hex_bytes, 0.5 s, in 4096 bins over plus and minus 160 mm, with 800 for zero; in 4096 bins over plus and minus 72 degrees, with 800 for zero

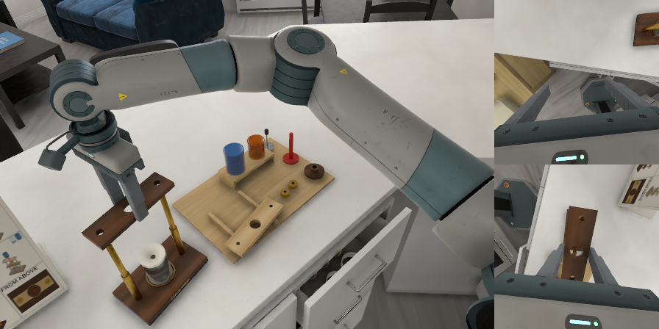R -263 545 461, 0 100 0, -81 0 59, 55. L -374 553 84, 0 100 0, 54 0 84, 128. Base. Camera 829, -5 70 71, 100 7 0

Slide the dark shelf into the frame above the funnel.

7F27FD9588008008009F4800800800800800800000800800800
